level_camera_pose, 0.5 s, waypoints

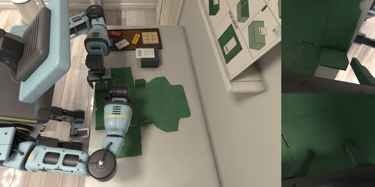R -67 884 378, 0 100 0, -11 0 99, 76. L -187 845 519, 1 100 0, -99 1 -13, 110. Base. Camera 898, 3 87 48, 100 -3 0
R483721344500600500489500599076 L453711380501600500401501487110 B500500500

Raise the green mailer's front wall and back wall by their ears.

R483724345500600500489500599076 L467701382509600501401509486110
